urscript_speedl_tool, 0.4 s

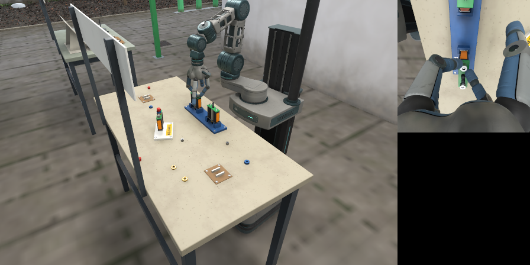R -17 606 1210, 0 100 0, -98 0 21, 14, tips 0 -16 157, 104 0 153, 0 17 157, -103 0 153. Base. Camera 732, -1 58 81, 100 2 0

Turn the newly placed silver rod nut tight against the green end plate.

speedl(in_tool([0.000, 0.000, 0.000, -0.01, 0.00, -1.94]), a=5)
rq_move(223)
set_thumb([0.000, -0.003, 0.000])
set_index([0.030, 0.000, -0.019])
set_middle([0.000, 0.000, 0.000])
set_ring([-0.032, 0.000, -0.019])
set_base([0.000, 0.000, 0.000])
